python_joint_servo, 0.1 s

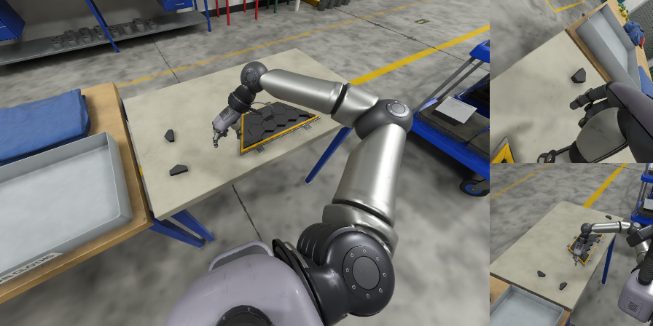R joints 107 55 79 101 -51 -68 -56, 453 -94 67, 0 -1 -100, -9 100 -1, 44, tips 12 0 105, 12 78 105, 5 36 62, -8 33 55. Torso joints 675. Base. Head -21 58. Camera 115 -26 473, 50 -19 -85, -36 -93 0
arm.servo_j([1.862, 0.965, 1.378, 1.764, -0.887, -1.195, -0.976])
arm.gripper.move(0.044)
arm.move_thumb(0.012, 0.000, 0.105)
arm.move_index(0.012, 0.078, 0.105)
arm.move_middle(0.005, 0.036, 0.062)
arm.move_ring(-0.008, 0.033, 0.055)
torso.move(0.675)
base.move(0.000, 0.000, 0.000)
head.move(-0.363, 1.011)

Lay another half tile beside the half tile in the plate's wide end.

arm.servo_j([1.851, 0.773, 1.371, 1.817, -0.963, -1.002, -0.723])
arm.gripper.move(0.045)
arm.move_middle(0.005, 0.037, 0.061)
torso.move(0.676)
base.move(0.000, 0.000, -0.001)
head.move(-0.362, 1.009)
